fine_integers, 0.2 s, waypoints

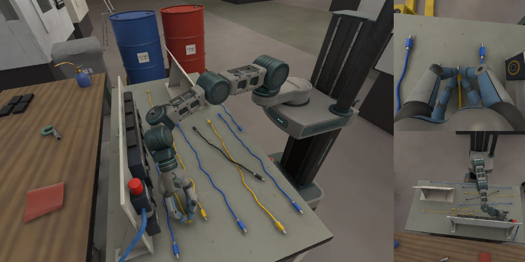R 678 348 27, -10 62 -78, 78 -43 -45, 15, tips 0 -15 157, 15 0 157, 0 20 159, -20 0 159. Base. Camera 692 653 632, -18 -74 -65, -96 28 -6
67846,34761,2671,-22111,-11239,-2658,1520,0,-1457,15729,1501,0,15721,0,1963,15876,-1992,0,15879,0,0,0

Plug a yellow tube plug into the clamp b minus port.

67856,34886,2732,-22102,-11242,-2659,20,0,-949,15729,1101,0,15721,0,1115,15734,-1146,0,15737,-1,0,-1
